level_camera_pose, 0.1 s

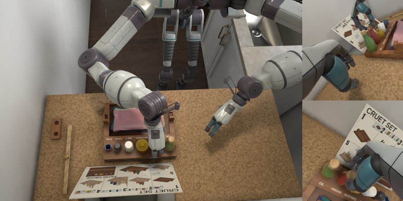R 61 1055 267, 2 99 15, 4 15 -99, 43, tips 21 26 153, 30 90 154, 6 90 154. L 329 1083 349, -19 95 -24, 61 30 74, 40, tips 21 -28 153, 30 -88 155, 6 -88 154. Base. Camera 1214, 3 91 41, 100 -3 0
R515764317502599515504515401043t500500500i500500500m500500500 L582771337481595476561530574040t500500500i500500500m500500500 B500500500

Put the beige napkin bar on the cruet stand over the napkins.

R515762317502599515504515401043 Li500501500
